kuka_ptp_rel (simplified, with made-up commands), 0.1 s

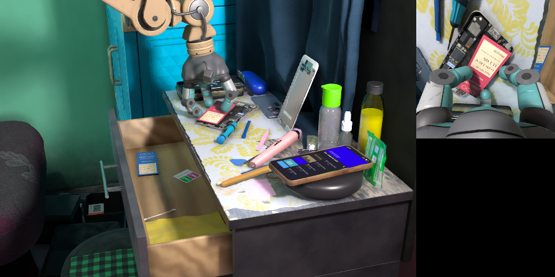R joints -59 69 127 -6 84 -137, 425 615 772, 15 4 -99, -95 -27 -15, 52, tips 0 -36 119, 32 18 120, -31 18 119. Torso joints 62. Camera 1159 -273 1224, -58 70 -42, 77 63 -3

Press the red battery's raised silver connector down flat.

PTP_REL {A1 -0.06, A2 0.29, A3 -0.34, A4 -0.32, A5 0.04, A6 1.60}
